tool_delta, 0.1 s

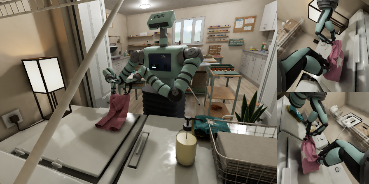R -193 324 879, 2 85 -52, 41 -48 -77, 0, tips 13 31 105, 19 41 105, 2 40 105. L -100 323 856, -22 87 -43, 82 41 41, 0, tips 14 -27 105, 21 -38 104, 4 -40 105. Base. Camera 470, -2 35 94, 100 6 0

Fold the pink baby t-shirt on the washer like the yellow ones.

R491513502503502501500t503528487i496481490m503492495 L488489502499502501500t500486496i496507497m500503498 B500500500
